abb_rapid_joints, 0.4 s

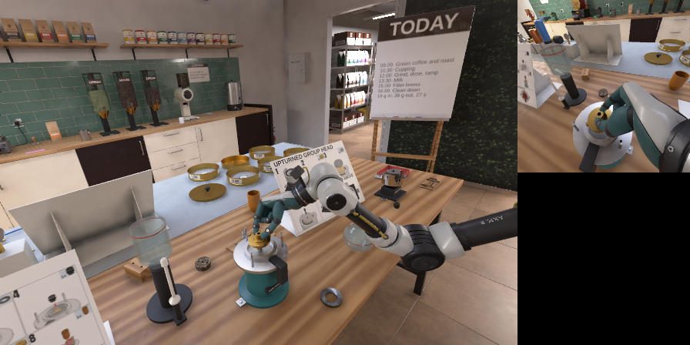R joints 57 25 85 12 -80 64, 700 -418 988, 56 35 -75, 55 -83 3, 5, tips 15 32 124, 16 59 125, 6 45 63, -10 43 56, -22 42 51. Torso joints 221. Base. Camera 773 120 1380, -14 -92 -37, -98 18 -7
MoveAbsJ [57.0,24.5,85.1,11.6,-80.0,63.7], vmax, fine, tool0;
g_MoveTo 4.6;
Set_thumb [15.5,32.0,123.9];
Set_index [15.7,58.5,125.4];
Set_middle [6.5,44.7,63.2];
Set_ring [-10.0,42.9,55.9];
Set_little [-21.9,42.0,51.1];
Set_torso [221.3];
Set_base [0.0,0.0,0.0];

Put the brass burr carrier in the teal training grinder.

MoveAbsJ [55.6,24.6,85.3,11.7,-78.9,64.1], vmax, fine, tool0;
g_MoveTo 0.0;
Set_thumb [17.5,45.7,119.8];
Set_index [17.6,46.3,121.2];
Set_middle [6.4,44.7,63.0];
Set_ring [-10.3,42.3,56.1];
Set_little [-21.6,42.1,51.2];
Set_base [-0.1,0.0,0.0];
